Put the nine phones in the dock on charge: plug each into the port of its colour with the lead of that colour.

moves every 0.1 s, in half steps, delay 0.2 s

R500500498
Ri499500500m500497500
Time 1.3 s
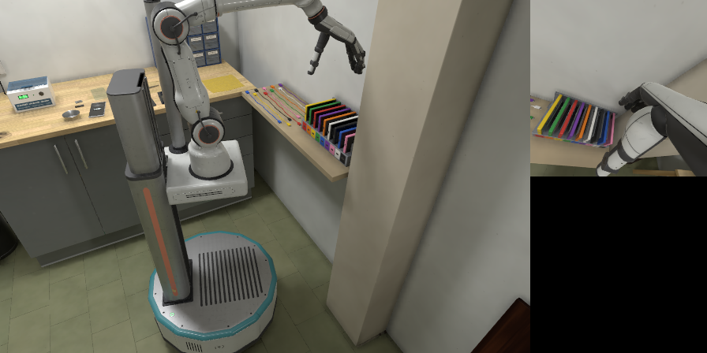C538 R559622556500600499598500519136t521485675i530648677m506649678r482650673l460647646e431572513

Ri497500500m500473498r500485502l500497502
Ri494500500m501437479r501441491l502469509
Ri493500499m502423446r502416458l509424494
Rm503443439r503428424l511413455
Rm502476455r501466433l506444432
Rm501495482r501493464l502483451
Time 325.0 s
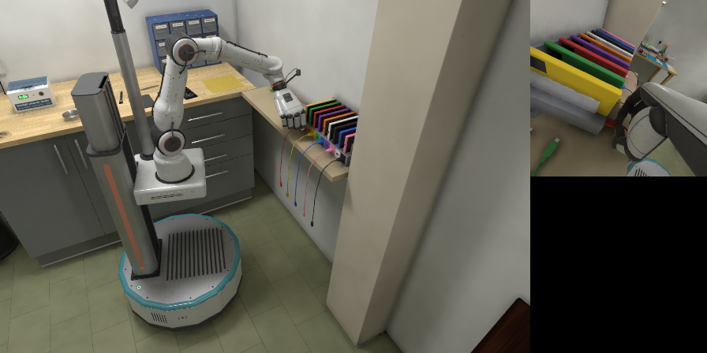C538 R534706593517598506539499408000t521556655i527574657m509564590r486560580l469560572e423608568

Rm500499505r500499504l501499504
hold
hold
Rm500500502r500500501l501499501
hold
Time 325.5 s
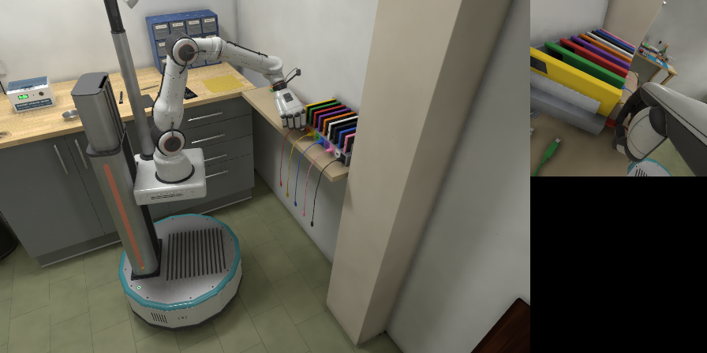C538 R535706593518598506540499408000t520556655i527575657m509562595r486559585l470558577e424608568

hold
hold
hold
hold
hold
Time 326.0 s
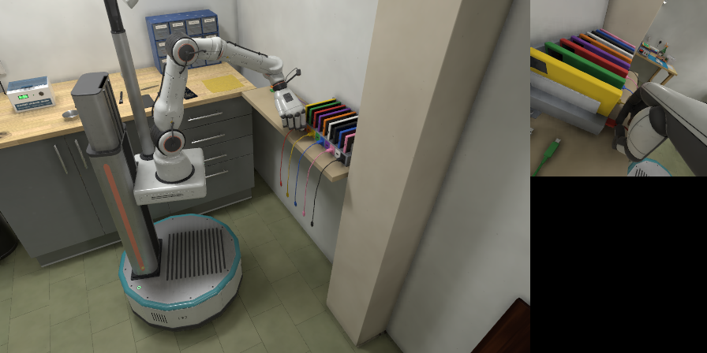C538 R535706593518598506539499408000t520556654i527575657m509562597r486559586l470557578e424608568

R502498502i501494497r500500501l500500501
R496498498t504500499i500500498m500500503r500499502l500500502
R496498498t504493500i499508499m500499505r499500503l500500504
R498496500t503489500i498513499m499500508r499501504l500500504
R498494500t501490500i498513500m499499505r500500503
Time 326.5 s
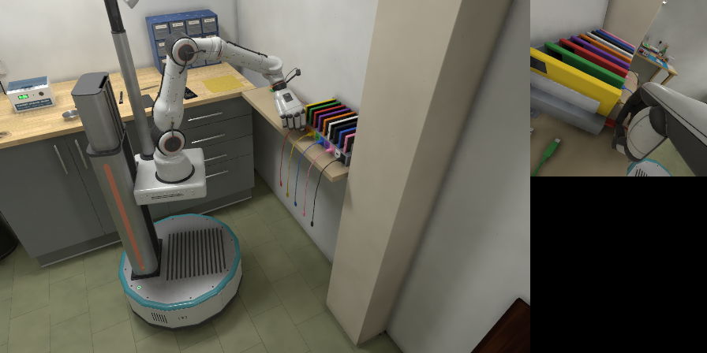C538 R534706593518598506540499408000t521556654i527575657m509562598r486558587l470557579e423608568

R498494498t500494500i499507500m499500503r500500503l500500502
R496488496r500499502
R494484497m500501501r500499502l501499501
R490484497500498500500t500497500i499503500l501499501
R486486497500496500500r500499501
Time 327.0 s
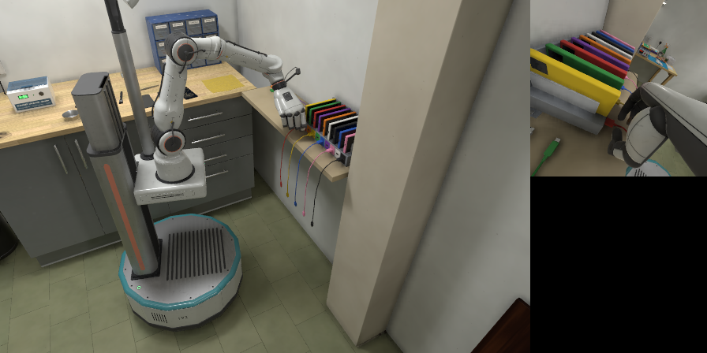C538 R534705593518598506540499408009t524545654i525589656m509561605r486558592l469556583e422608567

R474480496498494500500
R461472495496492500500
R450464502496484500500
R441462511496476500500
R438464521496466500500
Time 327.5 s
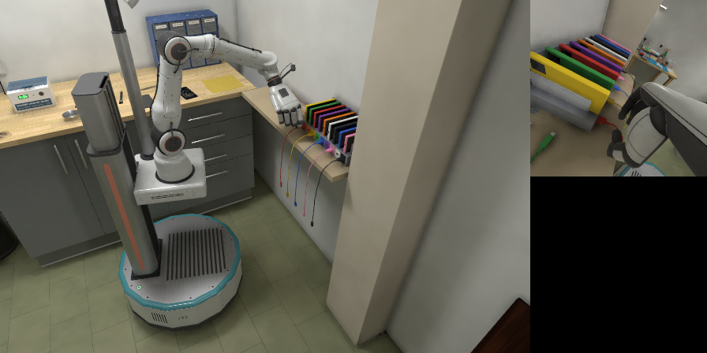C538 R529700592517598505544497410013t524542654i524592656m509562606r486557593l470555584e416606564

R436466533496456500500
R440472547498450500500
R447476563500448500500
R458482578500448502500
R467488593500450502500
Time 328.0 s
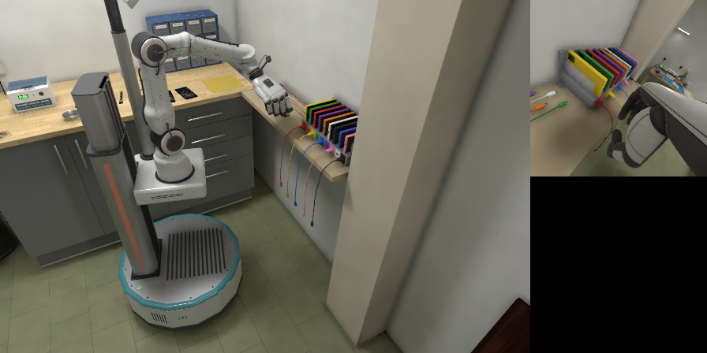C538 R512691600516598507572493431014t524542654i524592656m509562606r486557593l470555584e397603552

R479494610500452502500
R490498623502456502500
R499502631504460502500
R501502636504460500500
R501502636504460500500
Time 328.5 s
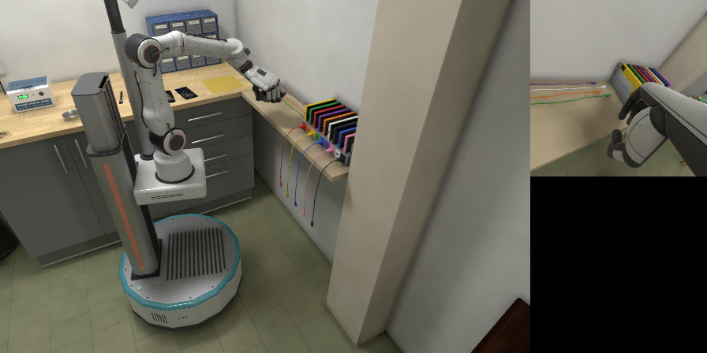C538 R503688627511599511595493470014t524542654i524592656m509562606r486557593l470555584e396604551

R501504640504460500500
R503506640504462500500
R503506638504462500500
R505510636504464500500
R507516632504468502500
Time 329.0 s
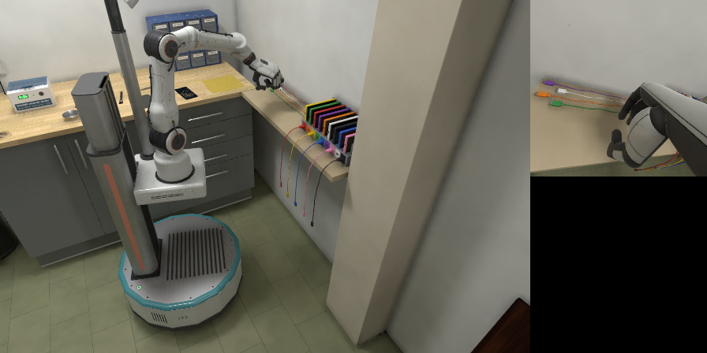C538 R502690664506599514600493506014t524542654i524592656m509562606r486557593l470555584e408605566

R511526630504470502500
R512534621504474500500
R513540609506480500500
R511540591506486502500
R510536569504490502500
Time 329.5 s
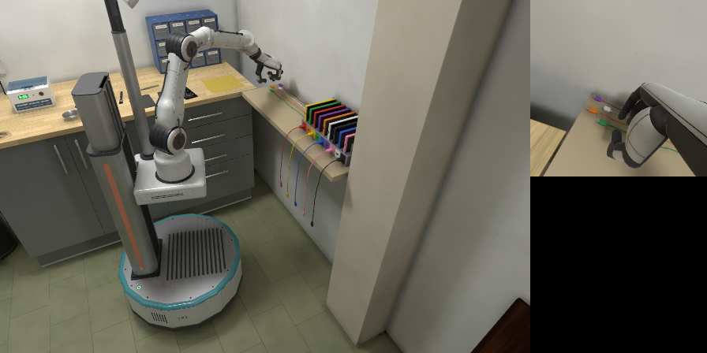C538 R503695700500599513593495535014t524542654i524592656m509562606r486557594l470555584e421613588

R508530548504492500500
R506520524
R503512510
hold
R500500500502500500500
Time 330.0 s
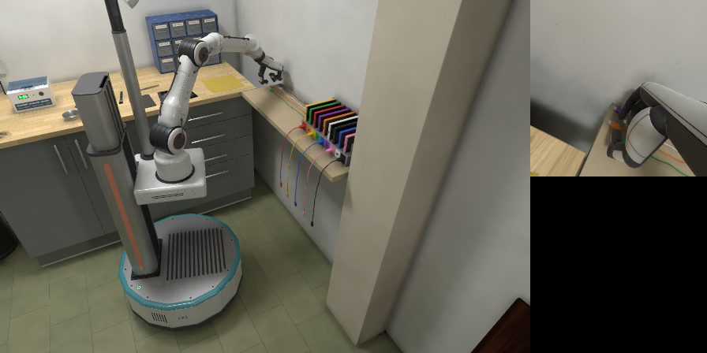C538 R504704717498599514589495544014t524542654i524592656m509562606r486557594l470555584e427622601

hold
hold
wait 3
R500496496
hold
R498496496
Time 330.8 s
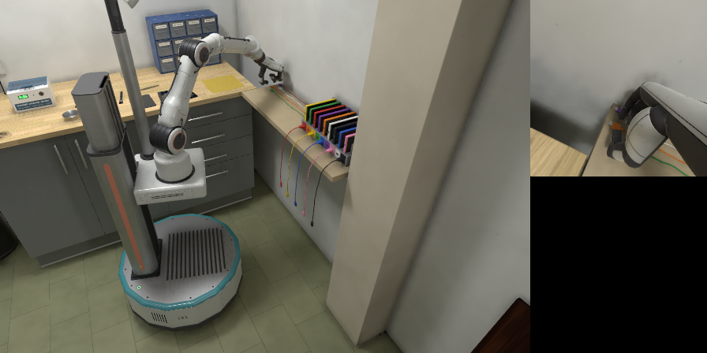C538 R505705717498599515590495544014t524542654i524592656m509562606r486557594l470555584e428623601

hold
hold
R506506498t500503500i500498500
R512516497m500500499
R516524495t501506499i501496499m500500496r500500497l500501498
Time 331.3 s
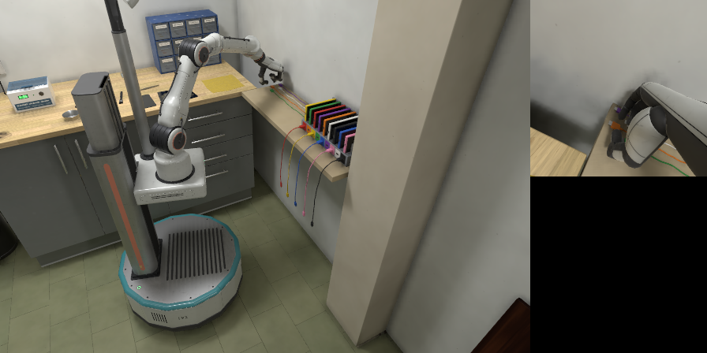C538 R505705717498599515590495544014t524542654i524592656m509562606r486557593l470555584e427622601

R514522497t501500500i500499500m500500499r500500501l501500500
R508518497t500503499i500497499m500500499r500500499l501500499
R502512498t500499501i500500501m500500502r500500502l501499501
Rt499501499i500497499m500500501r500501500
Rt500498501i500500501m500500502r500500501l500500501
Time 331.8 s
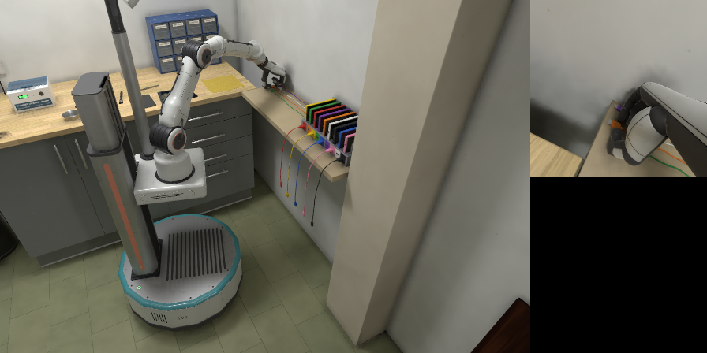C538 R508711717498599515589495544008t525546654i525589656m509562604r486557593l470556584e430625602

hold
Rt500501501i500498501
Rt500505500i501495500
Ri501494500
Rt500504500i501494500
Rt500503500i500494500
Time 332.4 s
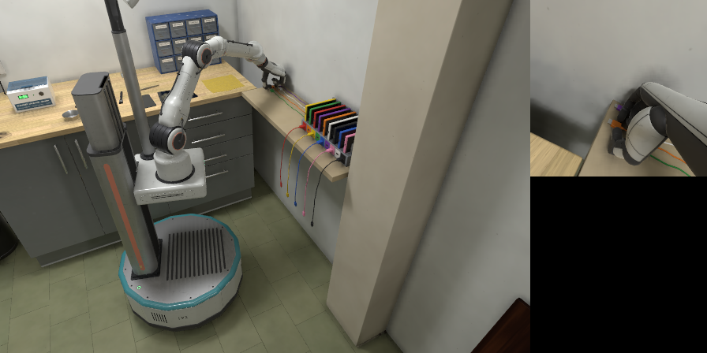C538 R508711717498599515590495544004t525548655i525585657m509561605r486557594l470555585e430625602

Rt500499500i500498499
Rt500502498i500496497m500500497r500500498l500500498
Rt501506496i502493495m500499495r500500496l501500496
Rt501508496i502492496r500500496l501501496
R498494498t501509496i502491496m500500495r500500496l501501496
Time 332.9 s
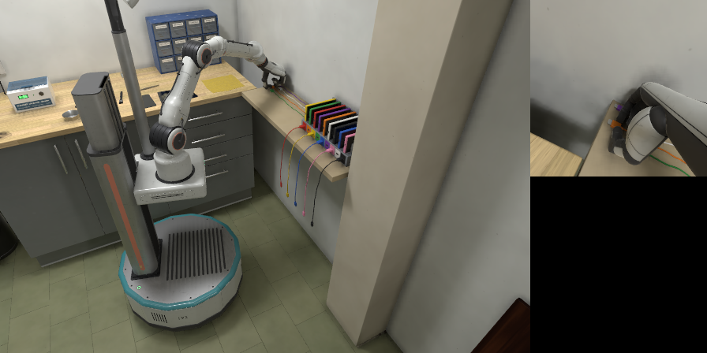C538 R508711717498599515590495544001t525549654i526581656m509562604r486557593l470555584e430625602

R498490498i501491496m500500495r500500496l501501496
R498482498r500500496
R500478498m500500496r500501496l500501497
R500480498m500500496r500501496l500501497
hold
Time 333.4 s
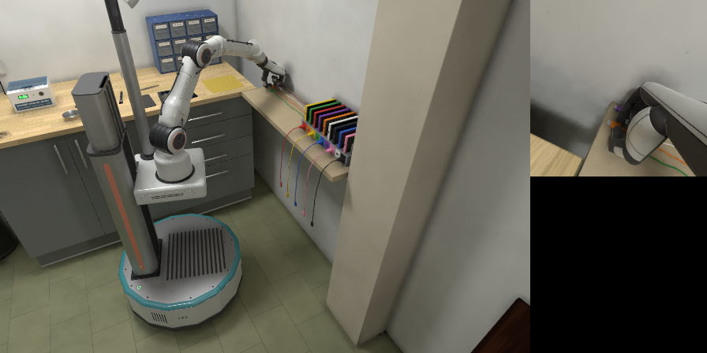C538 R508709717498599515590495544000t525549654i526581657m509561596r486557586l470557578e430624602

R498494498m500501496r499501496l500501497
hold
hold
Rm500502498r500502499l500501499
Rt501511495i501490495r500502499
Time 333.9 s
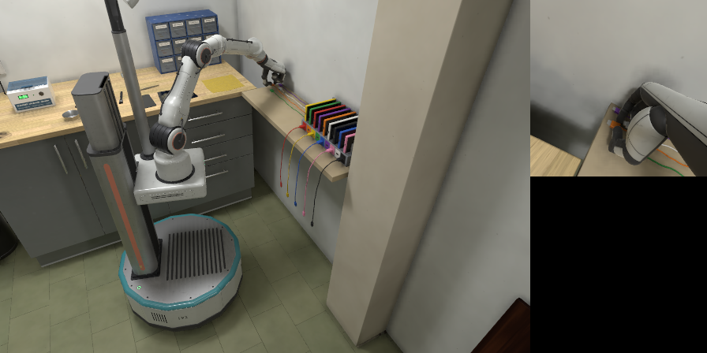C538 R508707717498599515590495544001t525549654i526581657m509562590r486558581l469558573e429624602

R498496496t502513494i502488494r500502499
R498492496r499502499
R496484494t502514494i503487494
R493474493500502500500
R493462487500504500500
R493450483500506500500
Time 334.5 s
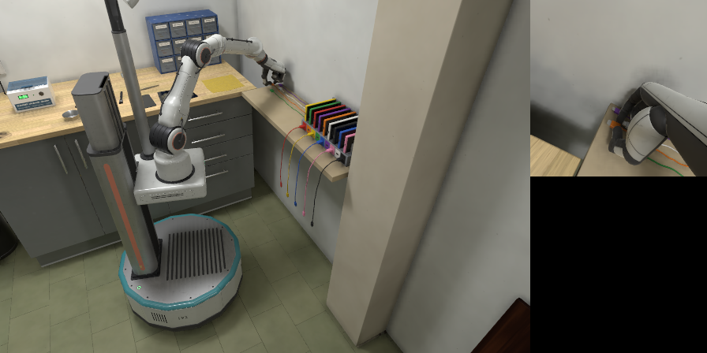C538 R508706717498599515590495544001t525550654i526581657m509564589r485561580l469559573e429623601

R494436476500506500500
R494422470500508500500
R495406464500512500500
R495394458498514500500
R494384454498516500500
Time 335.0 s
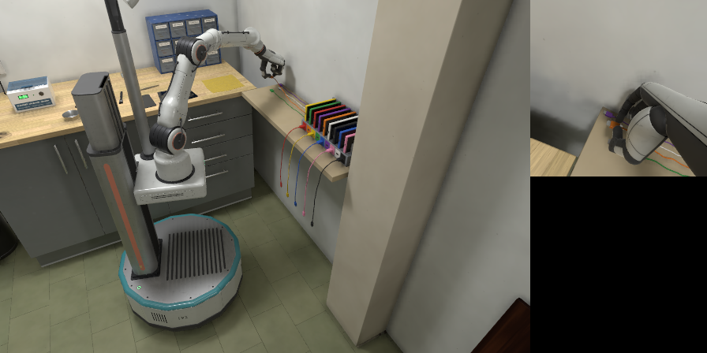C538 R507692712499599516592495539001t524550655i527581658m509564589r485561580l469559573e425619596

R494372448498518498500
R495366444498520498500
R497364442498520500500
R499366438498522500500
R496372430498524500500
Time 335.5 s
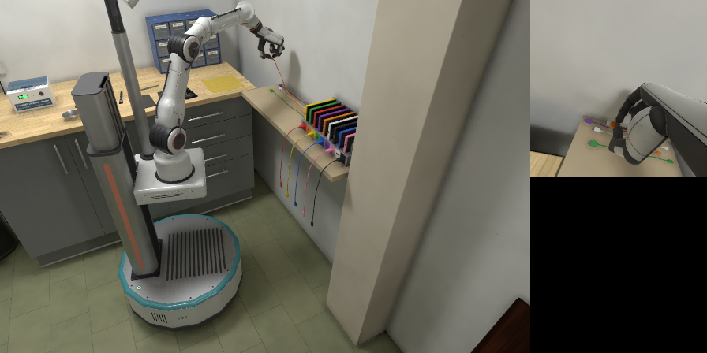C538 R506660699503599517597493523001t524550655i527581658m509564589r485561580l469559573e420613588

R494384422498528500500
R493398416498530500500
R491414408496532502500
R488428401496534502500
R485442389498538500500
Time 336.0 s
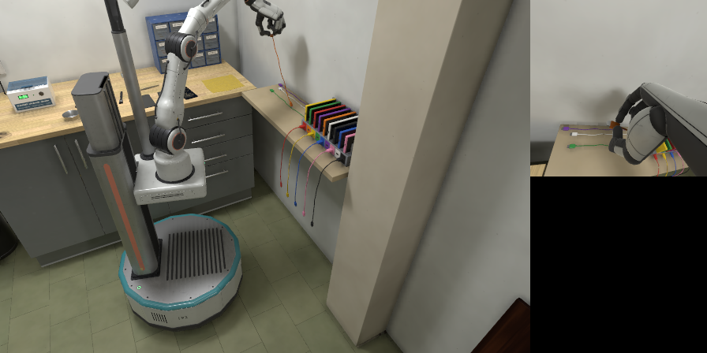C538 R506628680507598517600493499001t524550655i527581658m509564589r485561580l469559573e419612585

R484454381498540500500
R482472375496542502500
R481486369496544502500
R485504369496544502500
R491520370496542502500
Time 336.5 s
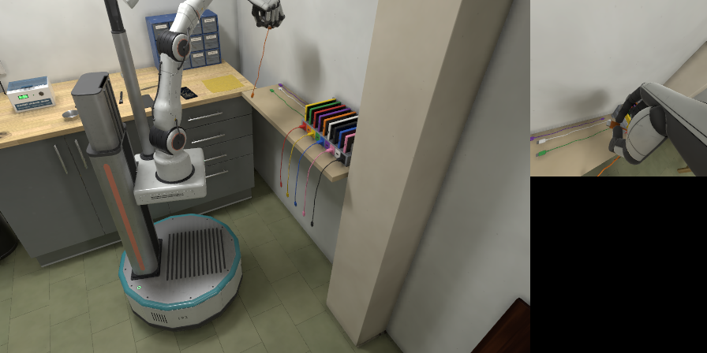C538 R503613651512598514593494465001t524550655i527581658m509564589r485561580l469559573e414607575

R498538376496540502500
R503550385496538502500
R511564393496536502500t503514494i501487492
R518574400496532502500
R525588410496528502500
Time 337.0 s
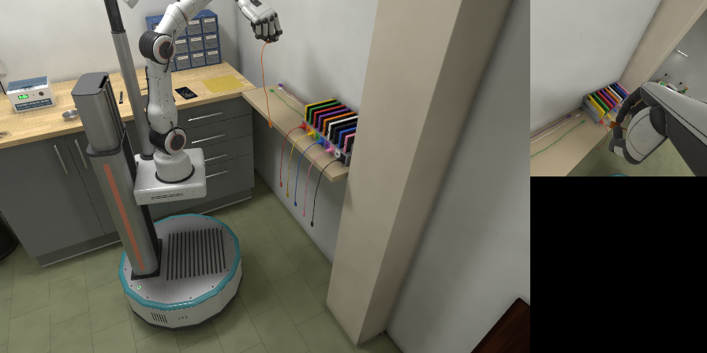C538 R502620617516598510574495433001t524550655i527581658m509564589r485561580l469559573e403604559

R531600415496526502500
R538612425498524500500
R543620434498520500500
R546622444498518500500
R544620452500516498500
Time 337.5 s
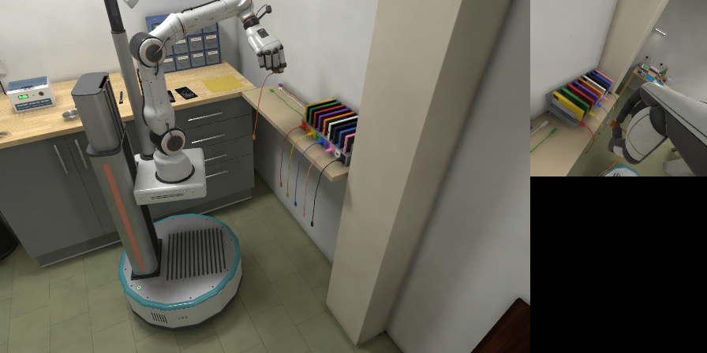C538 R510645594517598506555496416001t526550656i526580657m509564589r485561580l469559573e398603553

R543616460500512498500
R542612469500510500500
R540600477500510500500
R537590483498508498500
R531580489
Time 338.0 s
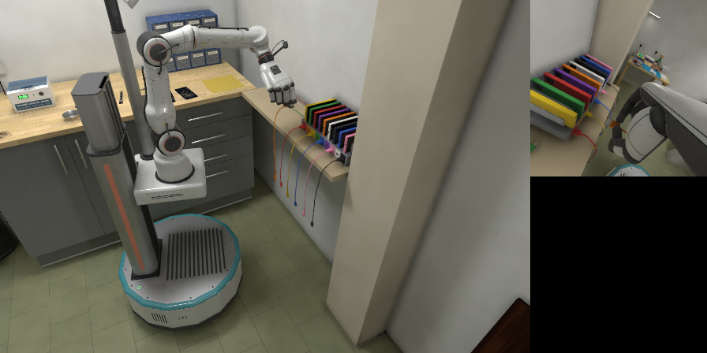C538 R522676583517598505544497410001t526550656i526580657m509564589r485561580l469559573e404604556

R528570494500504498500
R524556500
R520544502
R514532503
R510524503
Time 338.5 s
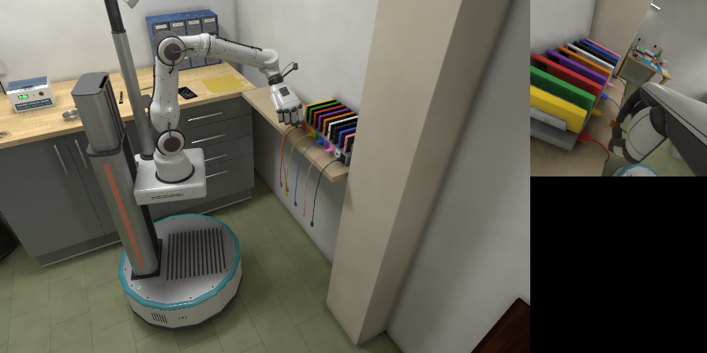C538 R531696581517598504539496408001t526550656i526580657m509564589r485561580l469559573e415605562

R506516503
R504508502
Rt502515492i502488494
hold
hold
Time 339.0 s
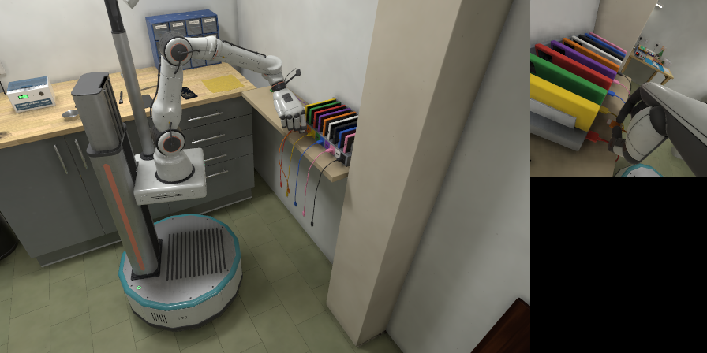C538 R534702582518598503539496408001t526550656i526580657m509564589r485561580l469559573e419606564

hold
R498500498
hold
hold
hold
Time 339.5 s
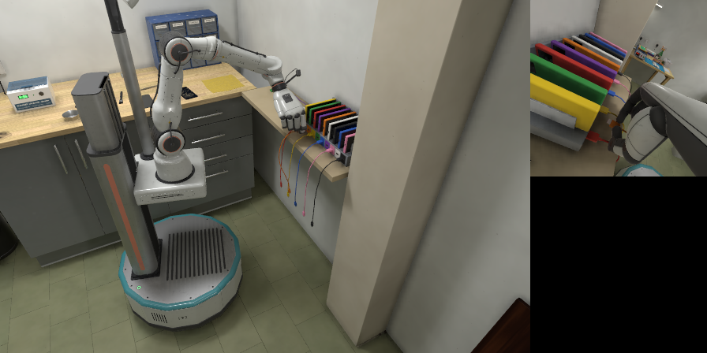C538 R534703582518598504539496408001t526550655i526580657m509564589r485561580l469559573e419606564

hold
hold
hold
R500498500
R506500502500498500500
R512504505502494500500
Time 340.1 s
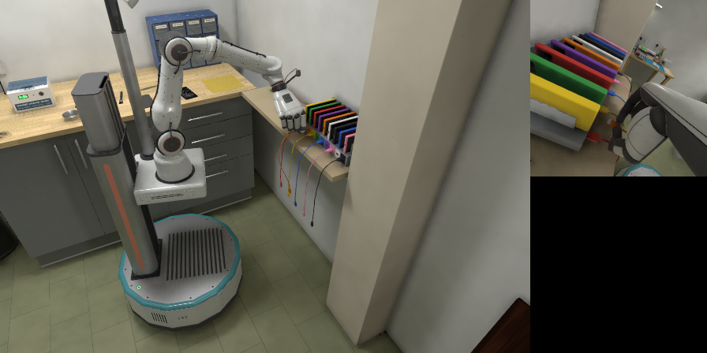C538 R534703582518598504539496408001t526550655i526580657m509564589r485561580l469559573e419606564

R519508509502492498500t500515491
R521508512502490498500
R519506510
R515504507500496500500
R510502505
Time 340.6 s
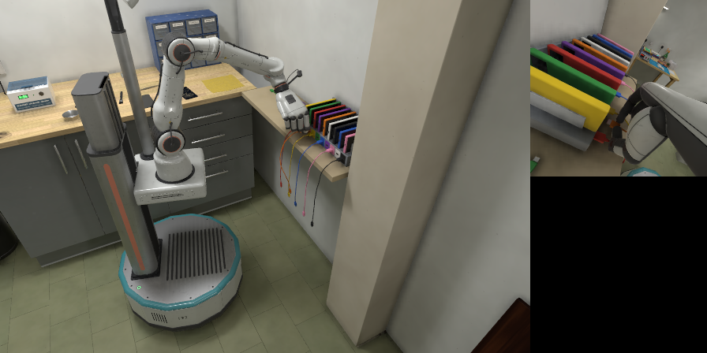C538 R538704585518598505544497410001t525550655i526581658m509564589r485561580l469559573e421607565

R506498503502498498500
hold
R500498498
hold
hold
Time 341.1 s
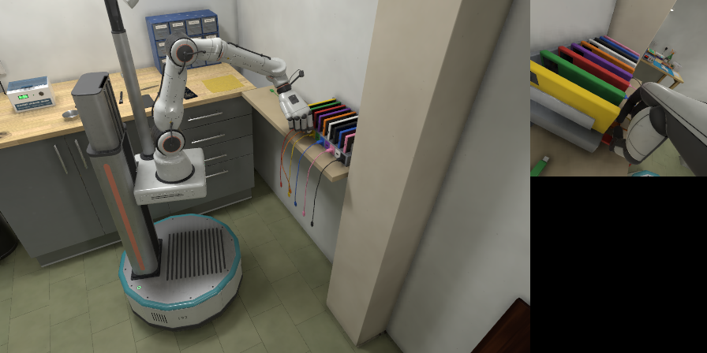C538 R540705586518598506546497411001t524551654i525582658m509564589r485561580l469559573e423608566

Rt503514493
hold
hold
hold
R502498498
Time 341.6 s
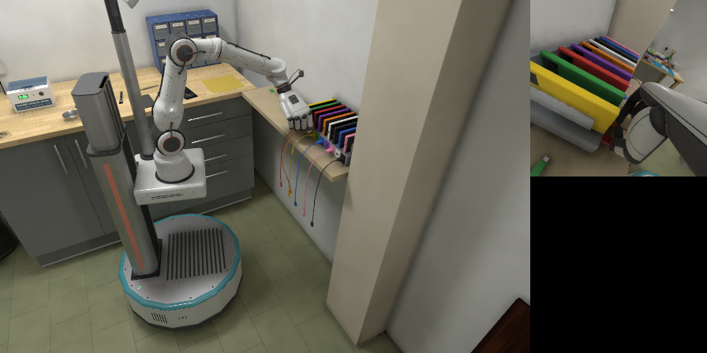C538 R540705586518598506546497411001t524551654i525582658m509564589r485561580l469559573e423608566

hold
R504498500
hold
R502498504
hold
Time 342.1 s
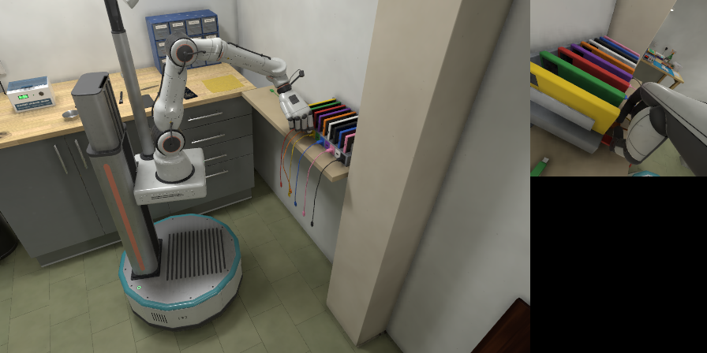C538 R541705586518598506546497411001t523551654i525582658m509564589r485561580l469559573e423608566

R502498506
Rt504513494i503486492
hold
hold
hold
